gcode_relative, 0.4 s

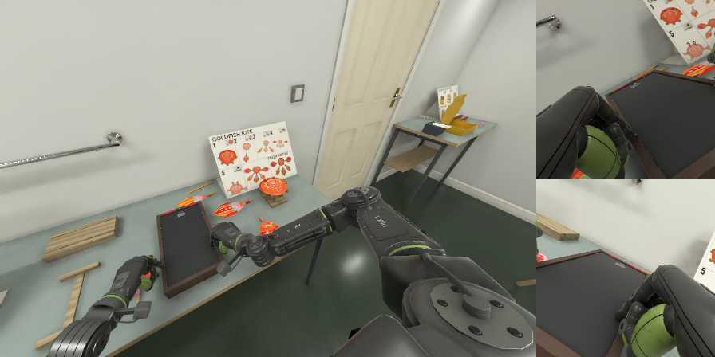R 504 -40 48, 39 40 -83, 85 18 49, 0, tips 21 44 80, 17 48 124, 6 43 75, -10 40 66, -22 39 59. L 496 125 52, 41 -38 -83, -87 13 -48, 0, tips 21 -45 80, 17 -50 125, 6 -43 74, -10 -40 66, -22 -38 60. Base. Camera 97 -41 604, 70 -37 -60, -47 -88 0

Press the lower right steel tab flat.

T2 G91 G1 X-0.1 Y0.7 Z1.7
T2 M100 (index) 0.5 3.8 -1.2
